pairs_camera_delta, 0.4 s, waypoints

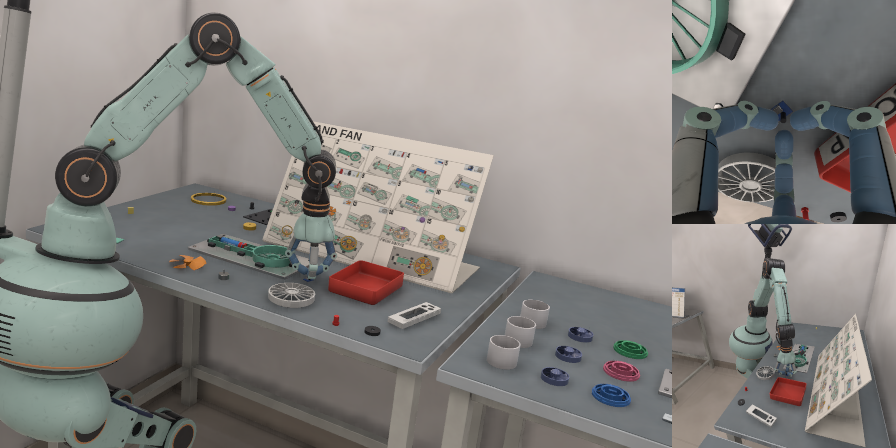R -59 117 1693, -9 95 31, 90 21 -38, 14, tips 0 -15 132, 13 8 132, -13 8 132. Base. Camera 646, 9 -95 -30

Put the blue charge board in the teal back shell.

position x=+0 y=+4 z=+1 rotation rx=+0.1 ry=-0.8 rz=-0.3 grip=-1 thumb thumb_x=+0 thumb_y=+2 thumb_z=+0 index index_x=-2 index_y=-1 index_z=+0 middle middle_x=+2 middle_y=-1 middle_z=+0 | base forward=+0 left=+0 turn_left=+0.0
